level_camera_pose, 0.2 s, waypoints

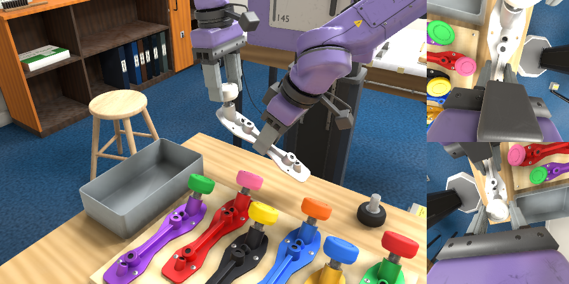R 15 306 663, 12 99 -9, -64 1 -76, 47. L 91 392 607, -35 90 25, 59 0 81, 30. Camera 493, -2 54 84, 100 3 0
R504576416512599491436501424047 L523598402465590525559500581030

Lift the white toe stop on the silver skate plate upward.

R503570417505600496436500423042 L520594404458585531559500580000
